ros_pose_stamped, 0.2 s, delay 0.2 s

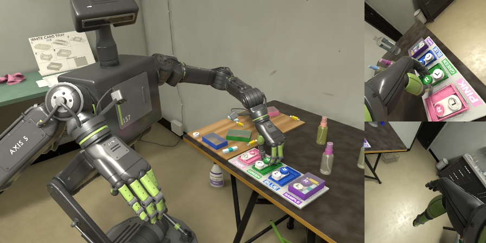R 380 -328 249, 0 0 -100, 100 0 0, 96, tips 15 -12 123, 21 106 124, 4 106 125, -13 107 122, -28 104 102. L 479 222 32, 0 0 -100, -89 45 0, 21, tips 17 -26 124, 24 -62 125, 6 -61 125, -9 -40 61, -21 -39 55. Base. Camera 709 -628 620, -51 74 -44, 84 53 -8
right_pose: {position: {x: 0.3803, y: -0.3277, z: 0.2488}, orientation: {x: -0.707, y: -0.707, z: 0.000, w: 0.001}}
right_gripper: {position: 0.0960}
right_thumb: {thumb_x: 0.0149, thumb_y: -0.0120, thumb_z: 0.1231}
right_index: {index_x: 0.0211, index_y: 0.1056, index_z: 0.1242}
right_middle: {middle_x: 0.0039, middle_y: 0.1063, middle_z: 0.1253}
right_ring: {ring_x: -0.0126, ring_y: 0.1067, ring_z: 0.1216}
right_little: {little_x: -0.0282, little_y: 0.1043, little_z: 0.1022}
left_pose: {position: {x: 0.4787, y: 0.2219, z: 0.0321}, orientation: {x: -0.523, y: 0.853, z: 0.002, w: 0.001}}
left_gripper: {position: 0.0205}
left_thumb: {thumb_x: 0.0171, thumb_y: -0.0260, thumb_z: 0.1241}
left_index: {index_x: 0.0238, index_y: -0.0618, index_z: 0.1255}
left_middle: {middle_x: 0.0064, middle_y: -0.0613, middle_z: 0.1250}
left_ring: {ring_x: -0.0094, ring_y: -0.0399, ring_z: 0.0612}
left_little: {little_x: -0.0210, little_y: -0.0394, little_z: 0.0551}
base: {forward: 0.0000, left: 0.0000, turn_left: 0.000}

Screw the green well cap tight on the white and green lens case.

right_pose: {position: {x: 0.3807, y: -0.3278, z: 0.2486}, orientation: {x: -0.707, y: -0.707, z: 0.000, w: 0.002}}
left_pose: {position: {x: 0.4791, y: 0.2216, z: 0.0327}, orientation: {x: -0.326, y: 0.945, z: 0.000, w: -0.002}}
left_gripper: {position: 0.0052}
left_thumb: {thumb_x: 0.0150, thumb_y: -0.0481, thumb_z: 0.1171}
left_index: {index_x: 0.0218, index_y: -0.0498, index_z: 0.1205}
left_middle: {middle_x: 0.0054, middle_y: -0.0513, middle_z: 0.1200}
left_ring: {ring_x: -0.0104, ring_y: -0.0409, ring_z: 0.0574}
left_little: {little_x: -0.0212, little_y: -0.0406, little_z: 0.0518}
base: {forward: -0.0001, left: 0.0000, turn_left: 0.000}
